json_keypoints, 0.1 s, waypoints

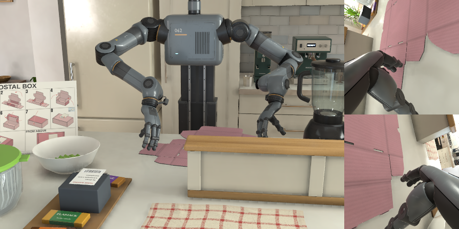R 623 -121 968, 11 -38 -92, 82 55 -13, 96, tips 17 -13 122, 29 106 123, 6 107 125, -18 107 121. L 508 373 966, 21 34 -92, -64 75 13, 96, tips 17 13 122, 29 -106 123, 6 -107 125, -18 -107 121. Base. Camera 2123 259 1515, -95 -17 -27, -18 98 -2
{"right": {"points": [610.1, -76.1, 1078.2, 575.7, -153.3, 975.1, 671.2, -89.1, 960.5], "thumb": [17.2, -12.8, 121.9], "index": [29.1, 105.9, 123.4], "middle": [5.6, 107.1, 124.7], "ring": [-18.0, 107.3, 120.9]}, "left": {"points": [482.6, 332.1, 1076.4, 470.2, 416.4, 973.9, 545.0, 329.0, 958.6], "thumb": [16.9, 12.6, 122.0], "index": [29.1, -106.0, 123.5], "middle": [5.6, -106.9, 124.6], "ring": [-18.0, -107.0, 121.0]}, "base": [0.0, 0.0, 0.000]}

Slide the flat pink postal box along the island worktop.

{"right": {"points": [609.6, -77.6, 1068.1, 575.3, -154.6, 964.9, 670.9, -90.4, 950.4], "thumb": [17.3, -12.9, 122.1], "index": [29.6, 106.1, 123.9], "middle": [5.6, 105.8, 124.8], "ring": [-17.6, 107.4, 120.9]}, "left": {"points": [482.9, 332.4, 1066.4, 470.0, 416.2, 963.5, 545.4, 329.3, 948.7]}, "base": [0.0, 0.0, 0.001]}
